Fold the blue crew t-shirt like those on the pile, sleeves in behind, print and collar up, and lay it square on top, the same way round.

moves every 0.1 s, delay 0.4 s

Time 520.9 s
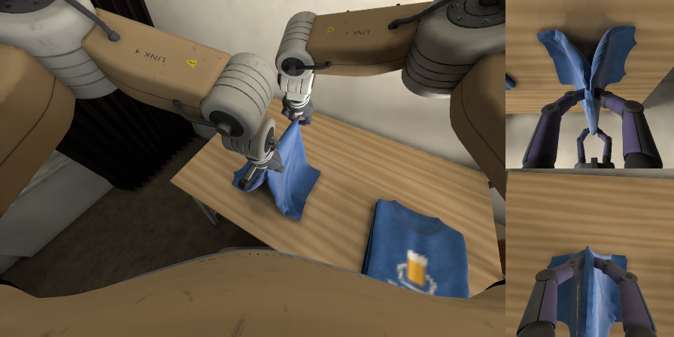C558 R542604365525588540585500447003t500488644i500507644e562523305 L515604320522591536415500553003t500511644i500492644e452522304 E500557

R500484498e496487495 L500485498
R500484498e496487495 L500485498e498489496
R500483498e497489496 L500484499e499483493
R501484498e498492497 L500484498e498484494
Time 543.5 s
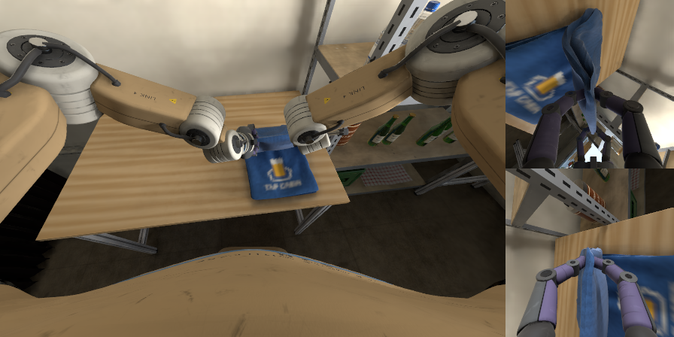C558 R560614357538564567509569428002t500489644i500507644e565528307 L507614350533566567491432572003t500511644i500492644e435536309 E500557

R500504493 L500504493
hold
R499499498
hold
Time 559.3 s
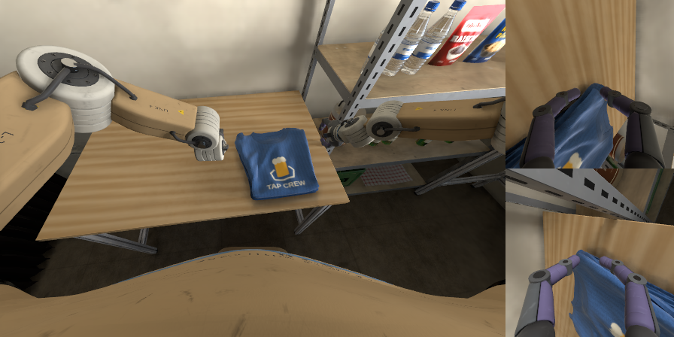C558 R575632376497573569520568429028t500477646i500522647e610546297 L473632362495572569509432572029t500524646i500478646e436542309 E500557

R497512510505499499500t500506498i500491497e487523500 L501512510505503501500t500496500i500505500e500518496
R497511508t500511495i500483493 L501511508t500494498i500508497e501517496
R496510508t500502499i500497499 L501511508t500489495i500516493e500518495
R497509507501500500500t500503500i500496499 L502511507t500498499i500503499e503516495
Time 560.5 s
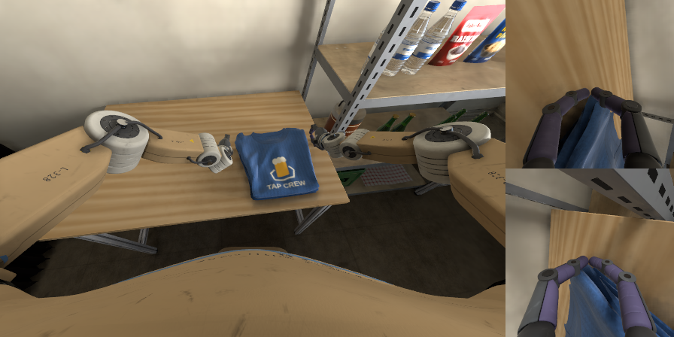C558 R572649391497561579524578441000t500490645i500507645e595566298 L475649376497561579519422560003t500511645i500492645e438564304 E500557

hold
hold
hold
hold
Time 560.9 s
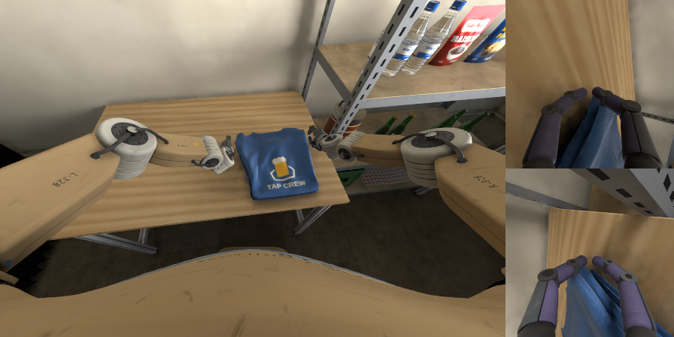C558 R572651392497561579524578441006t500488646i500511647e592569298 L476652377497561579519423560007t500512646i500489646e441566303 E500557

R500497498 L498499499
hold
hold
R499497498
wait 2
R498498498 L500498499
R496498498 L502498499
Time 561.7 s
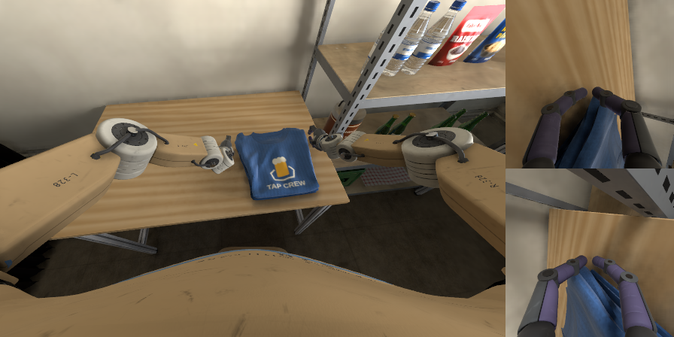C558 R572651392497561579524578442007t500488646i500511647e592569298 L475652378497561579519422560007t500512646i500489647e441567302 E500557

R495498498 L504498499
R494497498 L505498499
R494497497 L506498499
R493497497 L506498499
R493498498 L506498499
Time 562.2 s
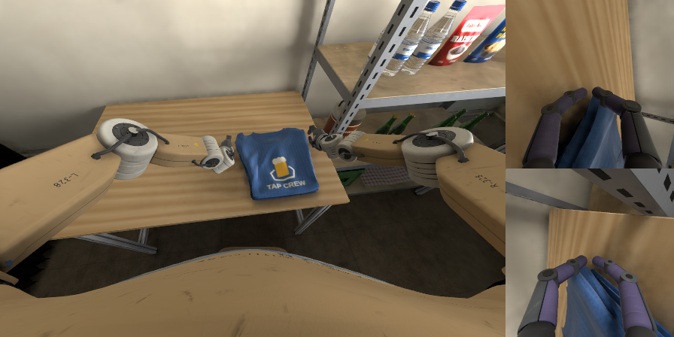C558 R572651392497561579524578442007t500488646i500511647e592569298 L476652378497561579519422560007t500512646i500489647e442567302 E500557

R493498498 L506498499
R492498497 L507498499
R492497497 L508498500
R492497497 L508498500e508507495
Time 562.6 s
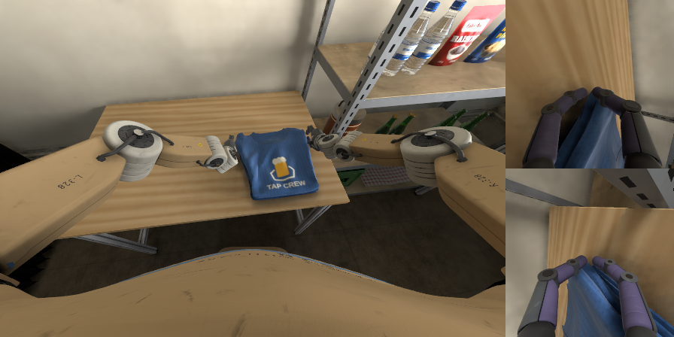C558 R569651391497561579524578442007t500488646i500511647e591568299 L479652378497561579519422560007t500512646i500489647e444568302 E500557

R492498498 L508498499e506507495
R492498498 L506498499e506506495
R493498497 L505497499e507505495
R494498497 L505498499e508504495
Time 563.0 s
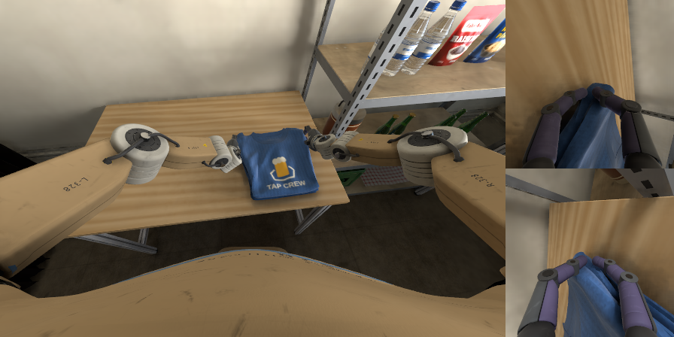C558 R566651391497561579524578442007t500488646i500511647e590569299 L482652379497561579519423560007t500512646i500489647e448569300 E500557

R494497498 L505498499
R495497498 L504498499
R496497498 L503497499
R497498498
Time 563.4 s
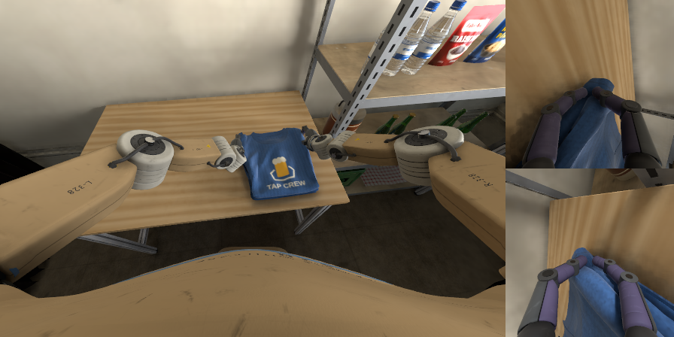C558 R563651391497561579524578441007t500488646i500511647e588569299 L485651379497561579519423560007t500512646i500489647e450571299 E500557

L500498498
hold
hold
hold
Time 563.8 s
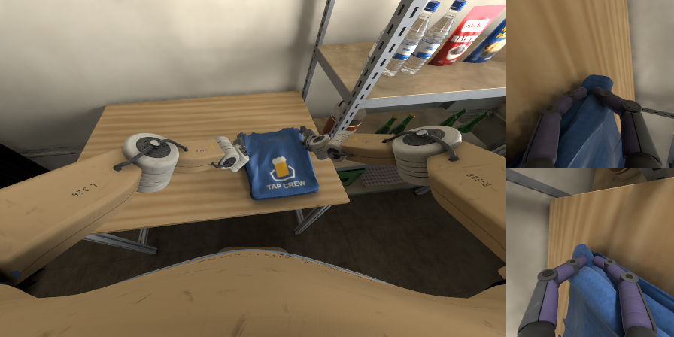C558 R561651391497561579524578442007t500488646i500511647e587569299 L488651379497561579519422560007t500512646i500489647e452572298 E500557

hold
Le499504498
Le494509497
Le491513496
Le491514494
L499498498e492515493
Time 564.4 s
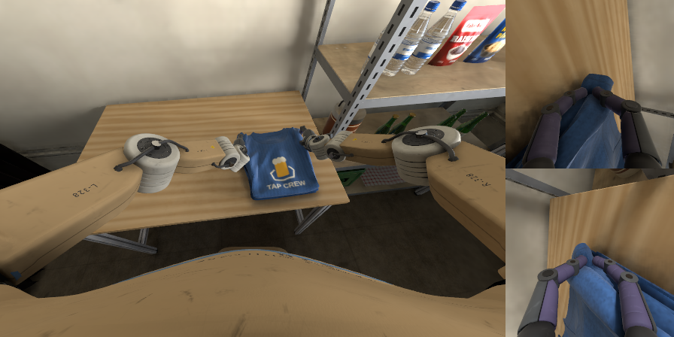C558 R561651391497561579524578442007t500488646i500511647e587569299 L488651379497561579519422560007t500512646i500489647e452572298 E500557

Le494515492
R499497498 Le497513492
R498496498 L500496499
R497495498 L501495499
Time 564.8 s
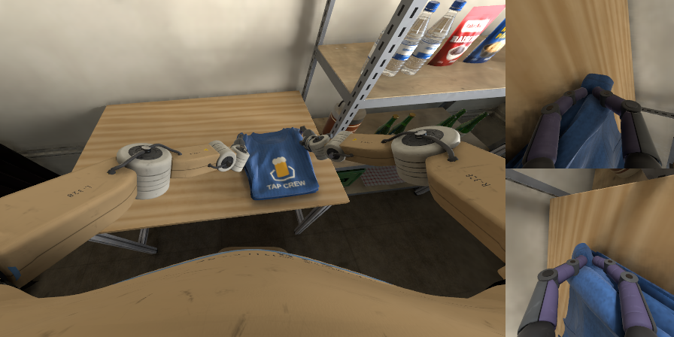C558 R561651391497561579524578441007t500488646i500511647e587569299 L488652379497561579519423561007t500512646i500489647e448576296 E500557

R497494498 L502494499
R496494498 L503493499
R495494498i500500499 L504493499
R494494498 L504494499
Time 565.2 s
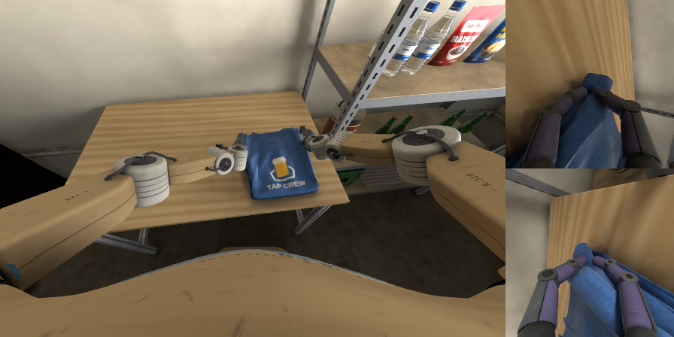C558 R561650391497561579524578442007t500488646i500511647e587569300 L488651379497561579519423560007t500512646i500488647e446581294 E500557

R493495498 L505495499
R493496498 L505496499
R493497498i500501501 L505496499
R494497498 L505496499
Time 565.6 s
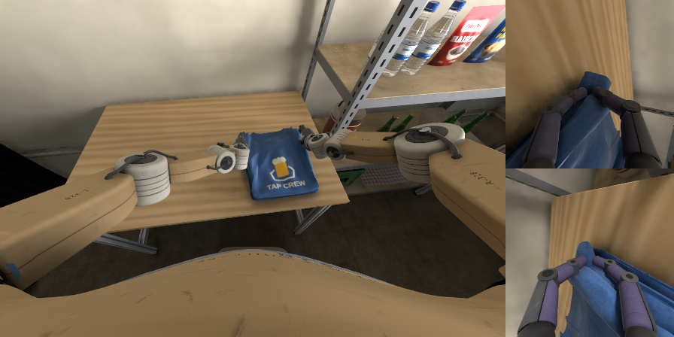C558 R559649390497561579524578442007t500488646i500511646e588568300 L490649380497561579519423560007t500512646i500488647e446580294 E500557

R494497498 L506497499
R495497498 L505497499
R495497498 L503498498
R496498498 L502498498
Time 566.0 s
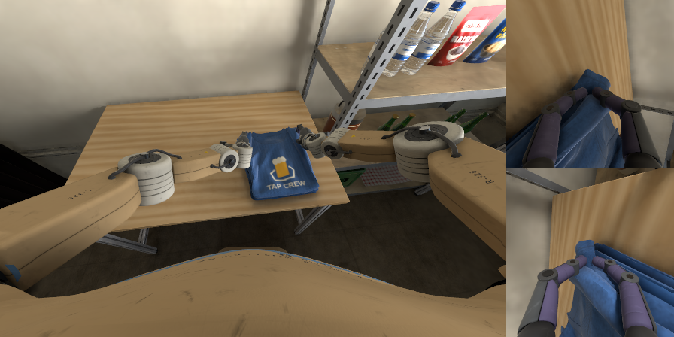C558 R557648390497561579524578442007t500488646i500511646e587567300 L492648380497561579519422560007t500512646i500489646e449579294 E500557

R497498498
hold
Li500499501
hold
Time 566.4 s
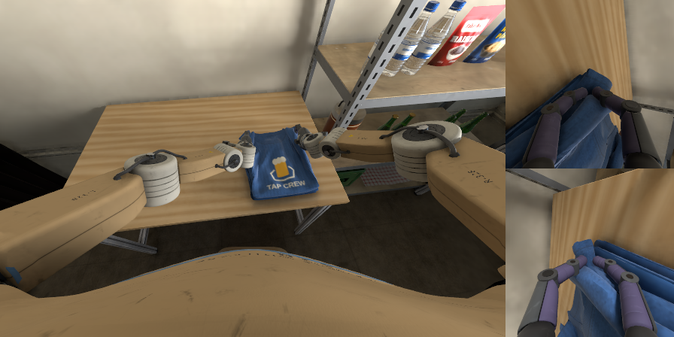C558 R555648390497561579524578442007t500488646i500512647e586567301 L495648380497561579519422560007t500512646i500489646e452579293 E500557

Ri500499500
R501498499 L498498498
R503498499 L495498498
R505498499 L493498498
R505498499 L491498497i500498500
R506498499 L491497497i500499500
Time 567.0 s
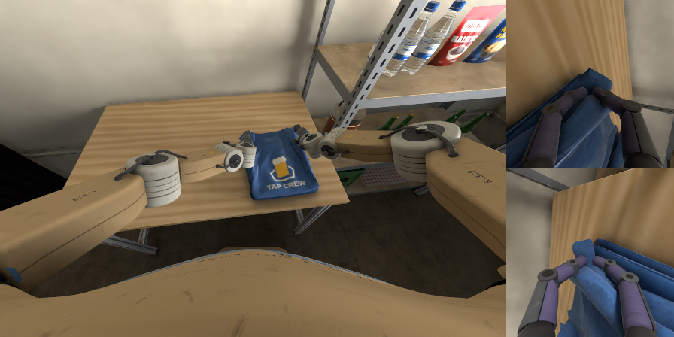C558 R554648390497561579524578442007t500488646i500512647e585567301 L495648380497561579519422560007t500512646i500489647e453579293 E500557

R507497499 L489497497
R508497499 L489498497i500501500
R508498499 L489498497
R509498499 L488498497
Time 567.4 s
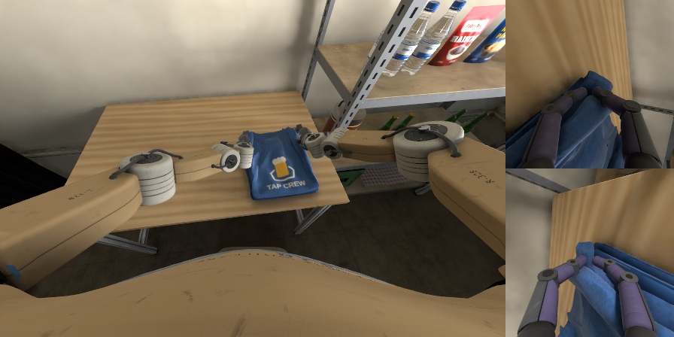C558 R557648390497561579524578441007t500488646i500511647e587567300 L493648380497561579519422560008t500512646i500488647e449579294 E500557

R509497499 L488498496
R508497499 L488498496
R508497499 L488497497
R509497499 L488497497
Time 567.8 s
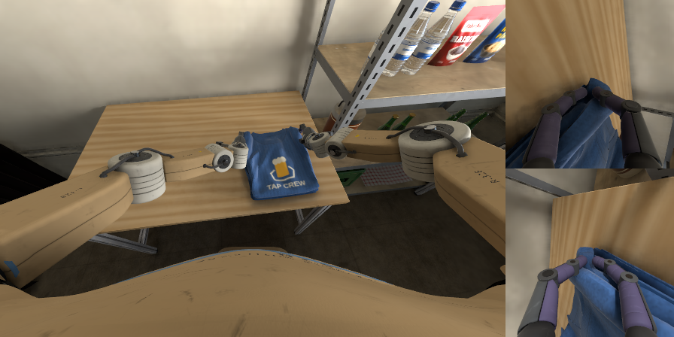C558 R560648390497561579524578442006t500488646i500511647e589566300 L489648379497561579519422560007t500512646i500488647e443579295 E500557

R509497498 L489497496
R508496497 L489496496
R508495497 L489495496
R508495496 L489495495
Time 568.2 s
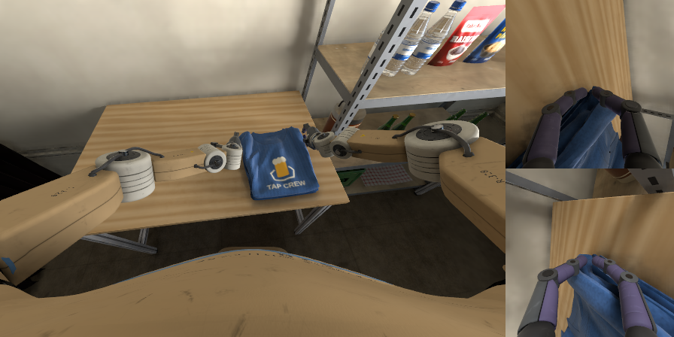C558 R564647391497561579524578441006t500488646i500511647e591566300 L484647378497561579519422560007t500512646i500488647e437580296 E500557

R507494496 L489495495
R507494496 L490495495
R506494495 L492494495
R506494495 L492494496
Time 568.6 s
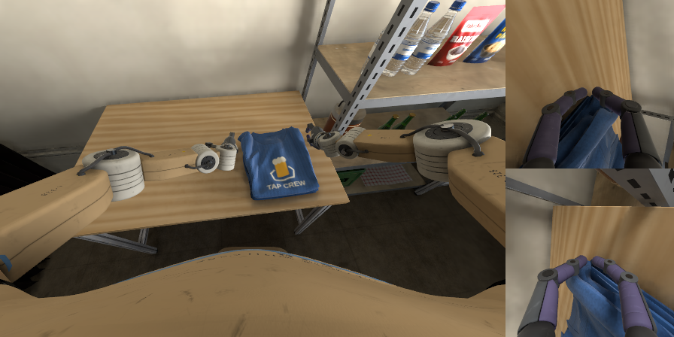C558 R568646390497561579524578441006t500488646i500511647e595565299 L479646377497561579519422560007t500512646i500489647e431579296 E500557

R504495495 L493495496
R504495496 L493496496
R503495496 L494496496
R502496497
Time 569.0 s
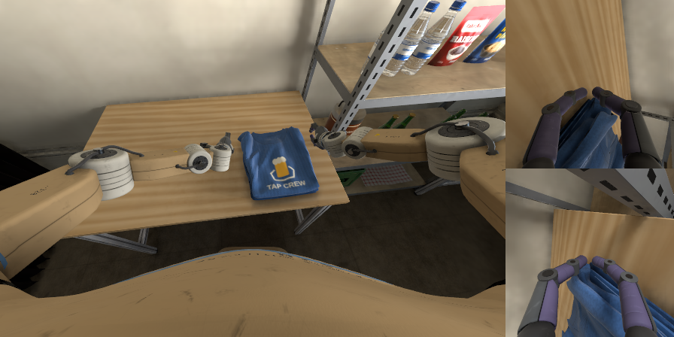C558 R571645389497561579524578442006t500488646i500511647e599563298 L476645375497561579519422560007t500512646i500489647e425578296 E500557

L498498498
hold
hold
R499497498 L500497500
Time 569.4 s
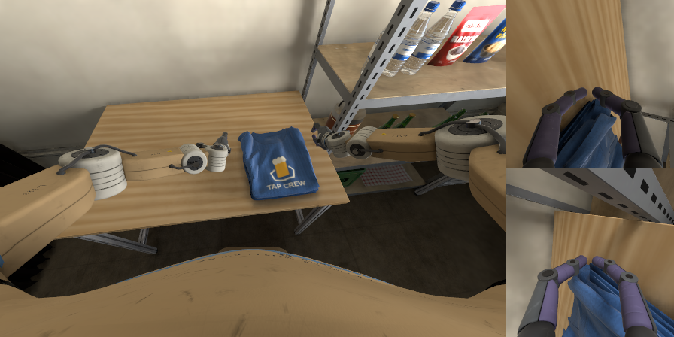C558 R573643387497561579524578442006t500488646i500511647e602561298 L473643374497561579519422560007t500512646i500489647e422578296 E500557

R498492497500499501500 L503490503500502497500
R496485497499499502500 L505483506500504495500
R493483497498498502500 L506481507499505494500
R492484498498498502500 L508482508499506493500
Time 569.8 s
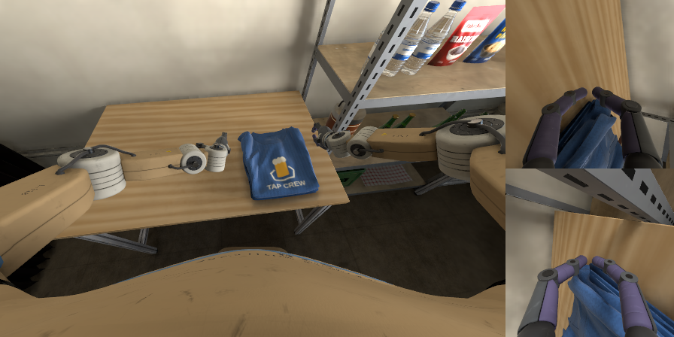C558 R573643387497561579524578442006t500488646i500511647e602561298 L473643374497561579519422560007t500512646i500489647e421578296 E500557

R492486498498498502500 L509485509499506493500
R491488497498498502500 L510487509499505494500
R489490498499499502500 L511489509499504495500
R488492500499499502500e492494505 L513491509499503496500
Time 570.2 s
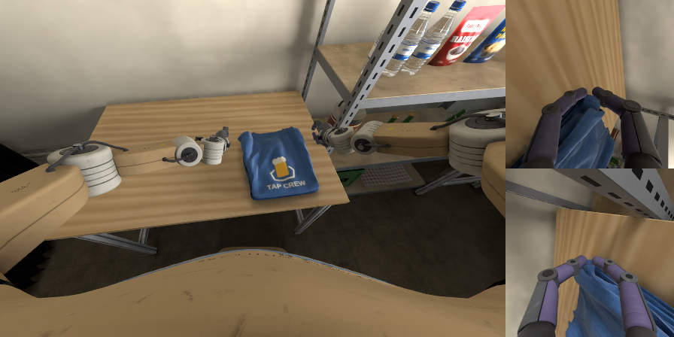C558 R572638386494562578523577441006t500488646i500511647e604558298 L476637377506562579517422560007t500512646i500489647e419576297 E500557

R485493503e487496507 L516493511500502497500
R482493507 L519494512
R481495509 L519495511
R480496511 L518495510
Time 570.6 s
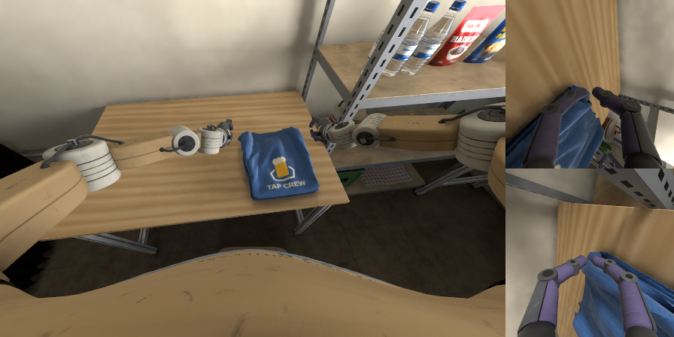C558 R567634386490563577522577439006t500488646i500511647e605554298 L481632381516562577514421560007t500512646i500489647e419574298 E500557

R484497512 L514496508
R488498513 L511498506
R489500515 L509501505
R490502515 L507503504
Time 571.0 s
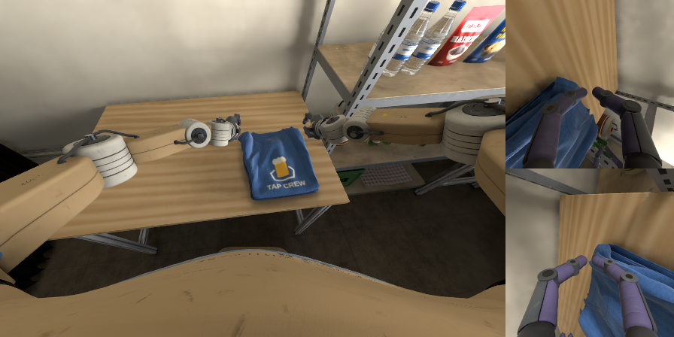C558 R560632390489564576522576439006t500488646i500511647e600553301 L489631387519562576514421560007t500512646i500489647e428572300 E500557

R493504511 L505504502
R495504506 L503505500
R497505502 L502506499
R498505499 L501507498
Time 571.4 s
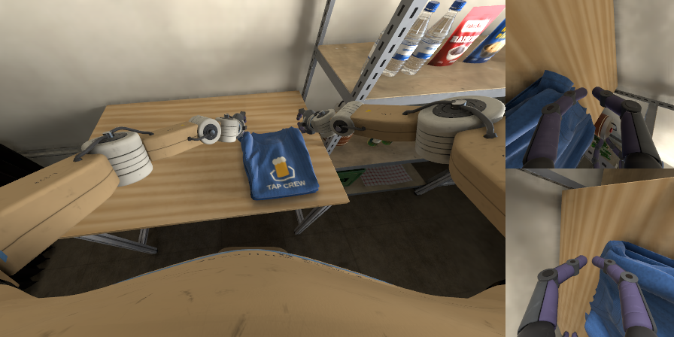C558 R555633397489564576522576439006t500488646i500511647e590556303 L494631390519562577514421560007t500512646i500489647e437571301 E500557

R498507498 L501508498
R499508498 L500510498
R499509498 L500511498
R498508497 L499510497
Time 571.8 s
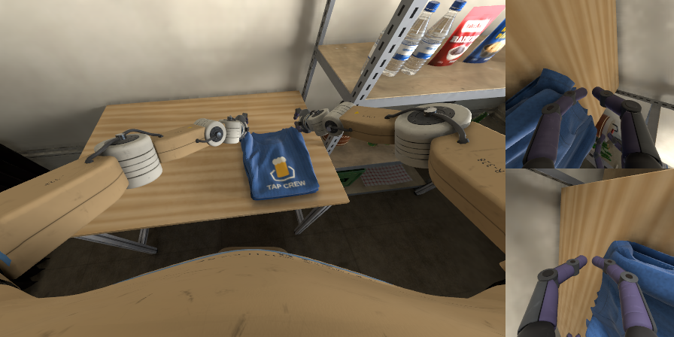C558 R553636400489564576522576439006t500488646i500511647e583560304 L496635391519562577514421560007t500512646i500489647e442572300 E500557

R499507497 L499508497
R499506497 L499507497
R499504497 L499505497
R500502497 L499502496e514500495
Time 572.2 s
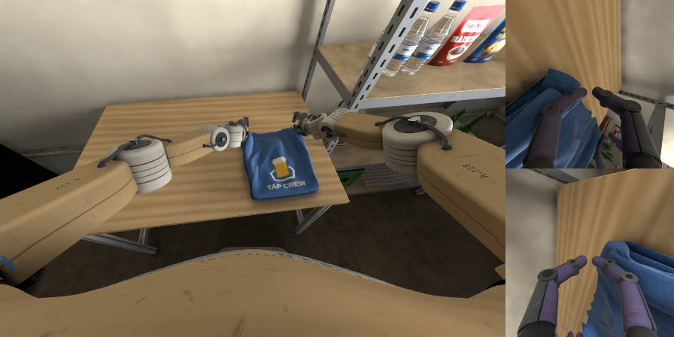C558 R552640400489564576522576439006t500488646i500511647e579564303 L497640391519562577514421560007t500512646i500489647e448573298 E500557

L498499496e506501498
Ri500501500 Le503500499
hold
R500496497 L498496497i500500499
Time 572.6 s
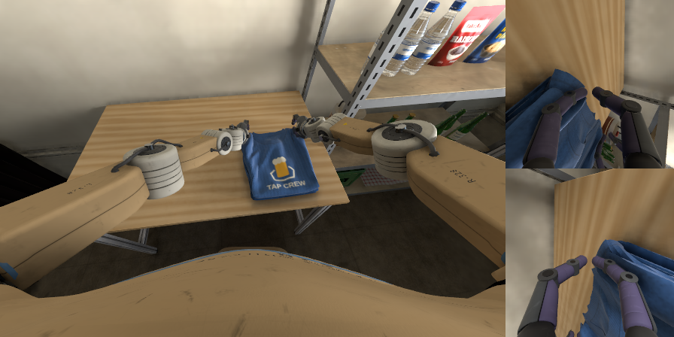C558 R552644400489564576522576439006t500488646i500511647e576567302 L497644392519562577514421560007t500512646i500489647e455574295 E500557

R500494497 L498494497
R500492497 L498491496
R500489497 L497489496i500499500
R500487497 L497487496
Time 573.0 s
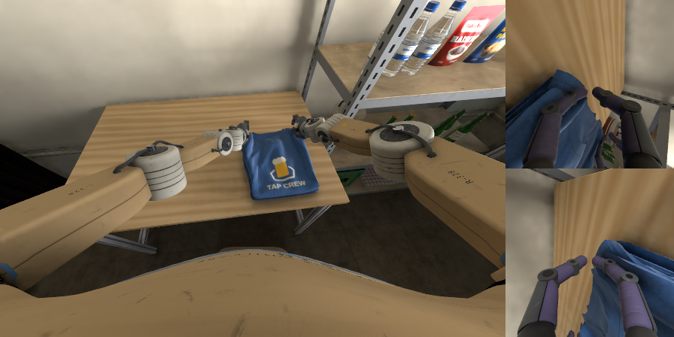C558 R552644400489564576522576439007t500488646i500511646e575568301 L497644392519562577514421560007t500512646i500489647e456574295 E500557

R501486496 L497485496
R501485496 L497484496
R501482497 L497482497
R501482497 L497482498
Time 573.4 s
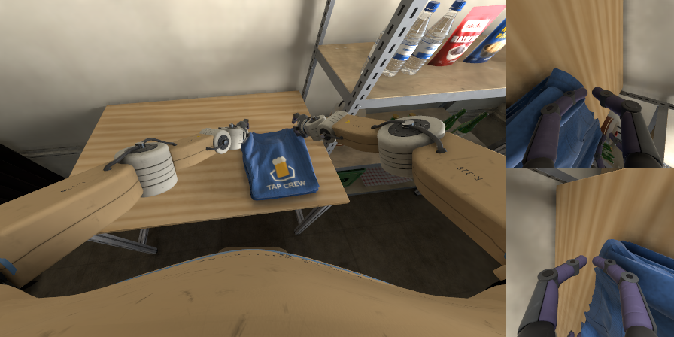C558 R552642400489564576522576439007t500488646i500512646e578565302 L497642391519561577514421560007t500512646i500489646e450574296 E500557

R500488498 L498488498
R499494498
L499498498
hold
